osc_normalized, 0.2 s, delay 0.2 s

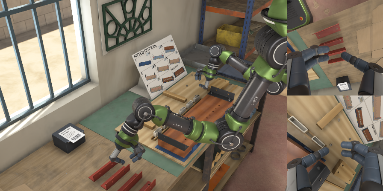R 571 -216 133, 58 -6 -82, 65 -56 51, 26, tips 0 -22 130, 12 21 131, -12 21 131. L 440 572 194, 0 0 -100, 41 91 0, 26, tips 0 22 129, 12 -21 130, -12 -21 130. Base. Camera -137 1187 1033, 53 -66 -54, -79 -62 -2

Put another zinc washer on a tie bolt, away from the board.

[0.088, 0.012, 0.002, 0.150, 0.240, -0.315, 0.59, 0.000, 0.000, 0.000, 0.000, 0.000, 0.000, 0.000, 0.000, 0.000, 0.000, 0.000, 0.000, 0.000, 0.000, 0.000, 0.58, 0.000, 0.000, 0.000, 0.000, 0.000, 0.000, 0.000, 0.000, 0.000, 0.000, 0.000, 0.000]
